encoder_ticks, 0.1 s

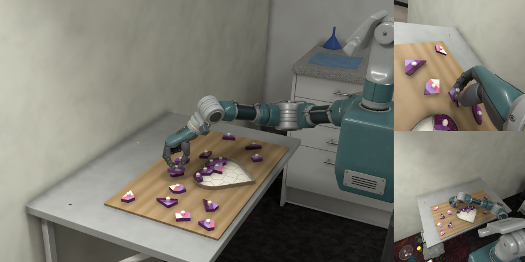R joints 65 24 -63 90 47 -73 32, 608 19 73, 1 0 -100, 90 43 1, 6, tips 15 37 124, 23 58 125, 6 59 125, -10 42 56, -22 42 51. Torso joints 631. Base. Camera -103 1299 849, 41 -82 -41, -89 -45 2
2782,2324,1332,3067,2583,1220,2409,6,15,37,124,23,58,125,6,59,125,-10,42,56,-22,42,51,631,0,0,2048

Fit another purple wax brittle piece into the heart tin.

2745,2436,1352,3200,2595,1194,2450,0,16,43,121,23,55,124,6,56,123,-10,42,57,-21,42,51,630,0,0,2048
